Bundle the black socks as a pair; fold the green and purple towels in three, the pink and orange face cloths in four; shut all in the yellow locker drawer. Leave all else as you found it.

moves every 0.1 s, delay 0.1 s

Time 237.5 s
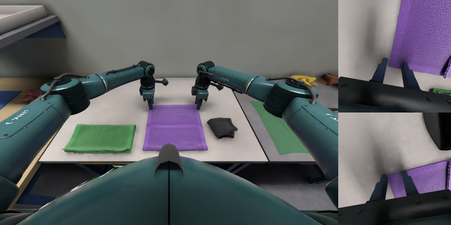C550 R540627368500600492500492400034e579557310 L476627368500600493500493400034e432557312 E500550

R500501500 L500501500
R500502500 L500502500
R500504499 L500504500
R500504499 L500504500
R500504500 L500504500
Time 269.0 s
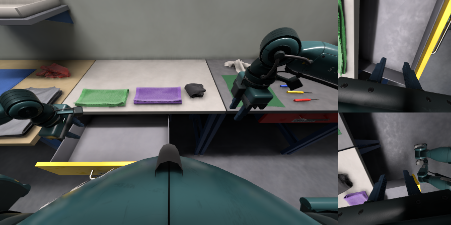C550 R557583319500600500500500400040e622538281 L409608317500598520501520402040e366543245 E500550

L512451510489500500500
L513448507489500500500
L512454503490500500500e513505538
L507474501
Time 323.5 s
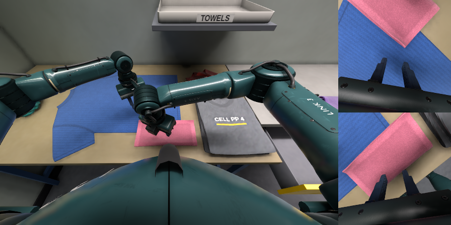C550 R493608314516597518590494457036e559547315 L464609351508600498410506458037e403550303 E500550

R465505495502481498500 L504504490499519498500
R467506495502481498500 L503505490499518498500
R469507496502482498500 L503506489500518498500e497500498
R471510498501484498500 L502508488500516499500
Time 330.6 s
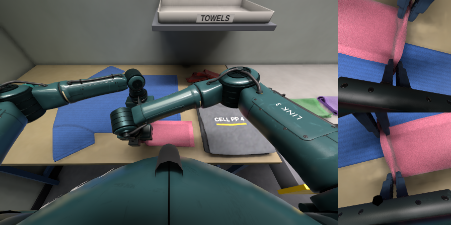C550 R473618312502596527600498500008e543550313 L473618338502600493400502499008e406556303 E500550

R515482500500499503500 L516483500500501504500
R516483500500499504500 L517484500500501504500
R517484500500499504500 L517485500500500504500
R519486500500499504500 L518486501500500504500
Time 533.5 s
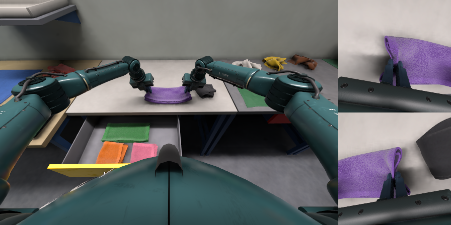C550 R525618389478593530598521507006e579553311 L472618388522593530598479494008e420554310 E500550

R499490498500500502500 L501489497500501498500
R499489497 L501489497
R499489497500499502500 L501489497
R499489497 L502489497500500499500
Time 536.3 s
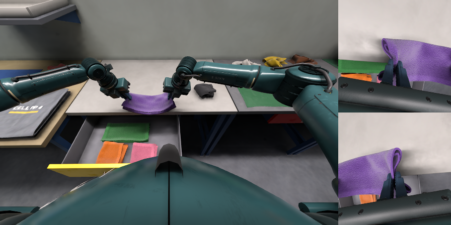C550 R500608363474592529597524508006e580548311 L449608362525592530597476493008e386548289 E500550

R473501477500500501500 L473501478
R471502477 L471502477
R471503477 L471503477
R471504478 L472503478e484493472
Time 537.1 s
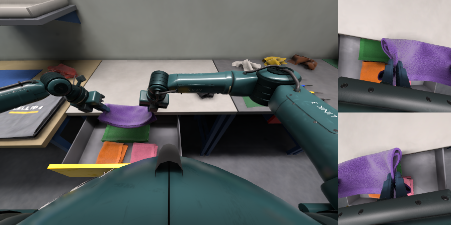C550 R477610344474592529597525508006e565550314 L426610344526592530597475493008e371545266 E500550

R479506487 L479507487
R481508489 L481508490
R483512492 L482512492
R484517493 L484516493
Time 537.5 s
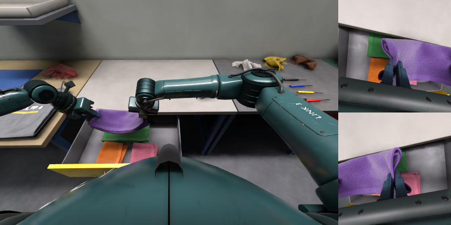C550 R468613339474592529597525508006e556551314 L417613338526592530597475493008e369544257 E500550

R485522494 L485522493
R486525495 L487525495
R490526496 L490526496
R493526497 L493526498
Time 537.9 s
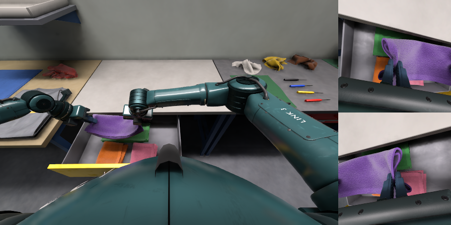C550 R462621336474592529597525508006e550556313 L411621336526592530597475493008e368545255 E500550

R497525500 L496525500
R499523502 L499524502
R501523504 L500522504
R500521506 L500521506
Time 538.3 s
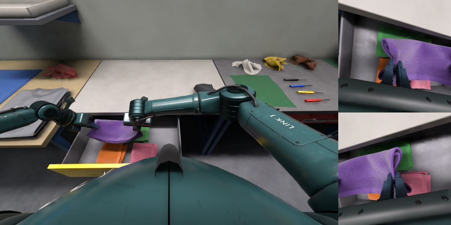C550 R460632336474592529597525508006e546562311 L409632335526592530597475493008e369548257 E500550

R500520507 L500519507
R500516508 L500516508e505505513
R500513511 L500512511501500500500
R500510513501500500500 L500510514
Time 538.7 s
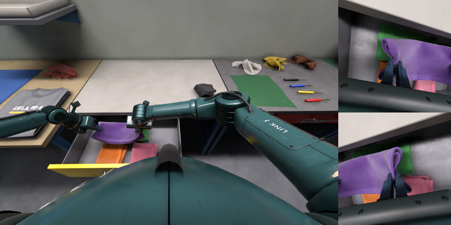C550 R460640339474592529596525508006e545566309 L409640338526592530597475493008e371551261 E500550

R500509516 L500509515
R500508516 L500508516501500500500
R500507515 L500507515
R501507513501500500500 L500508514
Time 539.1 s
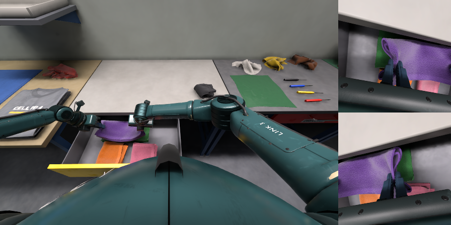C550 R460644345474592530597525509006e542568308 L409644344526592531597475493008e373554267 E500550

R500508510 L499508511501499501500
R500510508 L500509508
R500511506500500499500 L500510506
R500510504 L500510505500500501500
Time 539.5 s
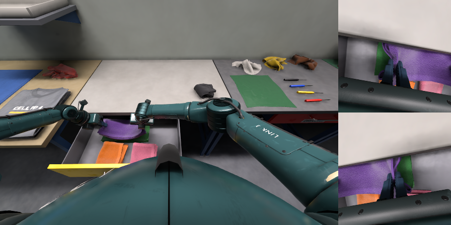C550 R460647349474591531597524509006e539569306 L409647349525592532597476493008e376557271 E500550

R500506502 L499507503
hold
hold
R500500500
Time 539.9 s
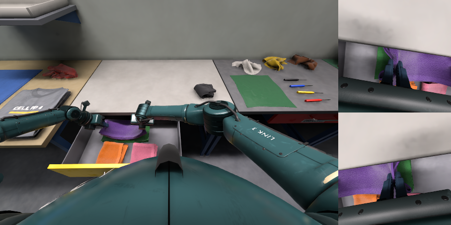C550 R460650351475592531597523509006e537571305 L409650350524592532597477493008e377558272 E500550

hold
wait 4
R500503500500501500500 L499502500
R501506500500501499500 L499505500
R502508500 L499508501
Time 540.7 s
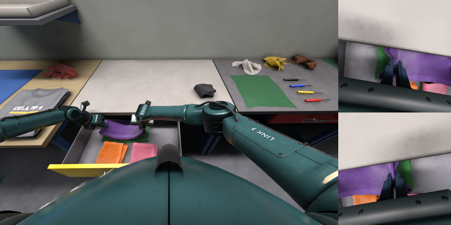C550 R460651351476592531597523508006e537571305 L409651350524592532597477493008e377558272 E500550

R502507500 L499508501500499501500
R502507501 L498507500
R502507500501500499500 L498507500
R502507500 L498507500
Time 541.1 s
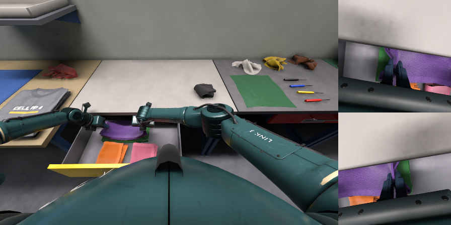C550 R461654351476592531597522508006e536572304 L408654350523592532597478494008e378560273 E500550

R501508500500501499500 L499507500500500501500
R502508500500501499500 L499507500
R501507500 L499508500500500502500
R501507500500500499500 L499508500
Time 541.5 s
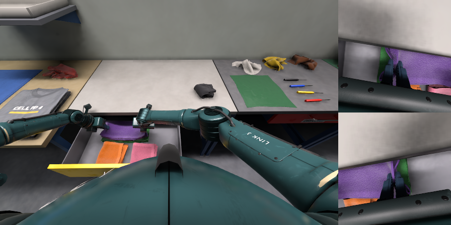C550 R461657351478592532598520507006e534574302 L407657350522592532598479494008e379561274 E500550

R501508500500500498500 L499508500500499501500
R501508499500501498500 L499507500500499501500
R501507500 L499507500500499502500
R501504500
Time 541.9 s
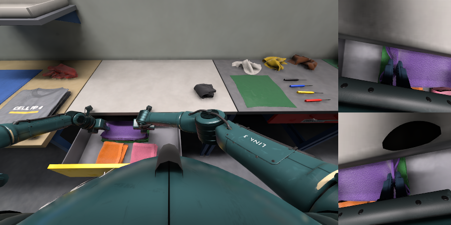C550 R462660351481593532598518507006e531575300 L407660350520593532598481495008e380563275 E500550

hold
R500500500 L500500500
R500500500500500499500
hold
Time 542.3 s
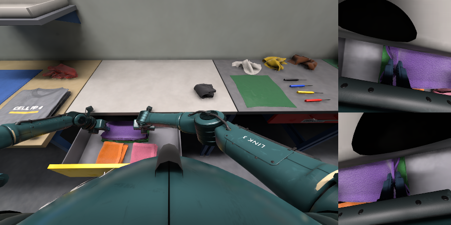C550 R462661351481593532598518507006e531576300 L407661350519593532598482495008e380563275 E500550

hold
R501500500500500500504 L499500500500500500510
R502500500499500500514 L498500500500500500512
R503500501 L497501500500500501500
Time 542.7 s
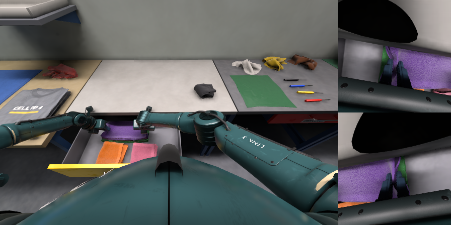C550 R462661351481593532598518507015e531576300 L407661350519593532598482495017e380563275 E500550

R504500501500500499511 L496501500500500501510
R504500500 L496500500
R505500500500500499505 L494500500500500501505
R507499500500501499500 L492500500
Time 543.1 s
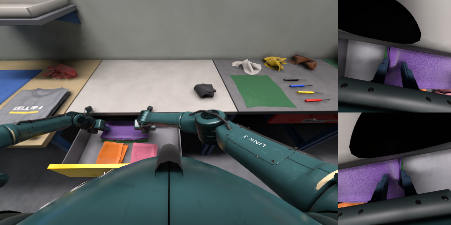C550 R464661351482593532598517507033e532576300 L405661350518593532598483495034e380563275 E500550

R510499500500501498500 L490500500500499502500
R512499500500501498500 L489499500500499503500
R512499500500501497500 L489499500500499503503
R509498500 L490497500500499502500
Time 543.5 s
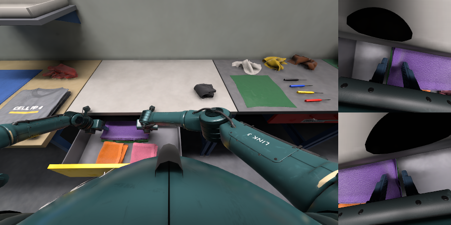C550 R468661351485594532599514505034e535575302 L401661350514594532599486496037e380563275 E500550

R505495499499501498503 L494495499499499502500e498493501
R503488498 L497488498
R501481497499500499500 L499481497499500501500
R501476496499500499500 L499476495499500501500
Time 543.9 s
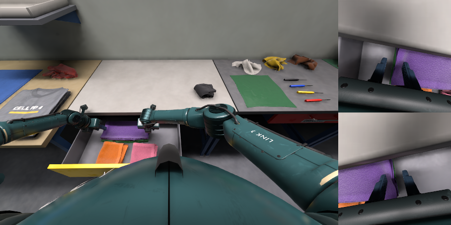C551 R470657350488594531599512504037e538573304 L399657350512594532599489497037e379560274 E500550

R500473495499500499500 L500474495499500501500
R500472494 L500473493
R500473492498500500500 L500472492498500500500
R500472491 L500472490498500499500
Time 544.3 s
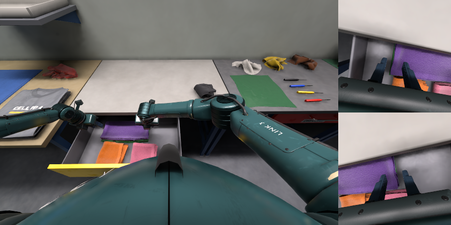C550 R470646348489595530599511504037e542567308 L399646347511595530599490497037e375555270 E500550

R500471490498500501500 L500471490498500499500
R499469489 L500470489
R500470489498500501500 L500470489498501499500
R500480493 L500481492
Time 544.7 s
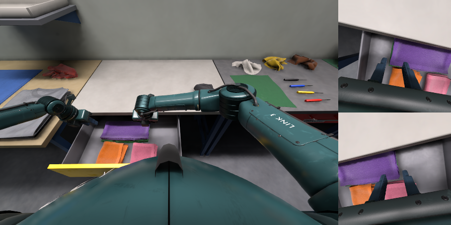C550 R470634343488595528599512504037e547560311 L399634343511595528599489497037e371550264 E500550

L500493497
hold
hold
R507484501501500499510 L503489495499503501500
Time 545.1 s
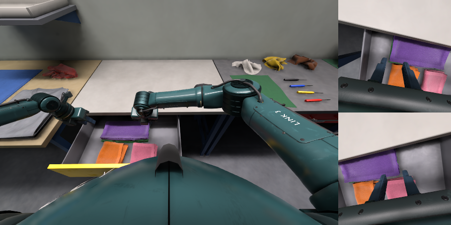C550 R470630342487596527599512503037e548558312 L399630342512596527599488497037e370548261 E500550

R516468503501500498518e519484505 L506478489498506503500
R522461505501500498500 L508473487497508504500
R523467505501500498515 L508477487497509503500
R524474507501500498500 L508482488497510503500
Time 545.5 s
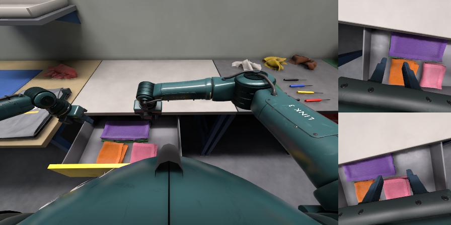C550 R477619344489595528599510504059e554552314 L401622338511597523599492488037e369545259 E500550

R526481508501500498507 L508486488497510504500
R529486510501500499500 L509488489498511504500
R531488513502500499507 L508490489499513505500
R533489515502501499500 L508492489499514505500
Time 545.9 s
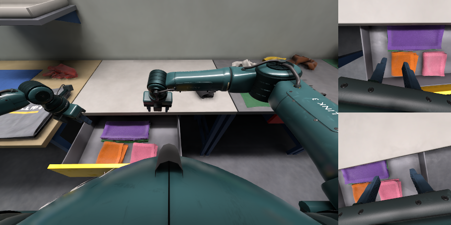C550 R488611347491595530600508504073e564546314 L404616333509598518596496474037e368544257 E500550

R535490517502501498507 L509492490499514505500
R536491519 L509492490499513504500
R537492521501500498506 L509493490499514504500
R537494522502500499500 L508495490498514505500
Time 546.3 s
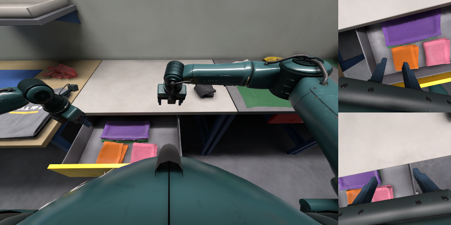C550 R503607355493594532600506503088e575543313 L408613328506599516589502455037e368543256 E500550

R537495522502501499507 L508496491498514505500
R537496522502501499500 L509496491499513505500
R536496522502501498504 L508497491500514504500
R534498521 L508498490500514504500
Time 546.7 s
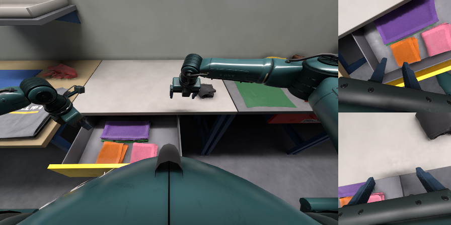C550 R518605364495594535600504502100e585541310 L412611324501599513578507438037e368543256 E500550

R532499520501500499500 L507500490501514505500e499495500
R530500520501500499500 L507500491502514505500e500496499
R530501520502500499504 L507500492503515504500
R529501520 L507501491503515504500
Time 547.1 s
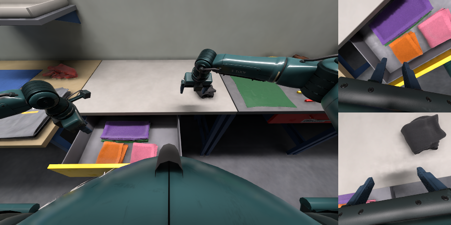C550 R531604372497593537600503502104e592541307 L414610321498599516563513424037e368541256 E500550

R529501520501501499500 L507500491503515504500
R528501521501501499500 L507500491503514504500
R527502521502501499503 L506500491503514504500
R527502521 L506500491503515505500
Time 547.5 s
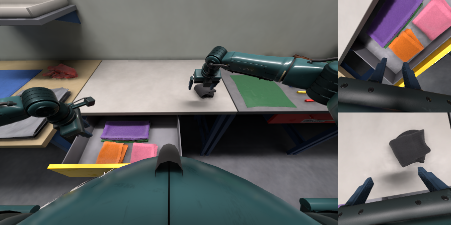C550 R543605381498592538600501502108e595542306 L417611317496598521544520413037e368541254 E500550

R526503521501500499500 L506500492503515505500
R526504522501500499500 L506501492503515505500
R522505520502500499500 L506501492503514504500
R515503512 L504500495502509502500
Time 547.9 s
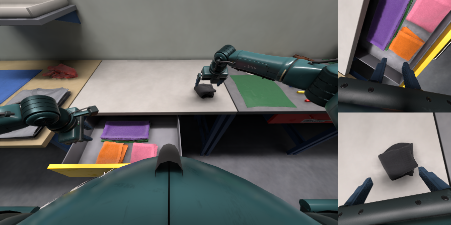C550 R554606390499592540600500501108e595543306 L420611313494596526523527406037e367542252 E500550

hold
R501500501
hold
L500500500
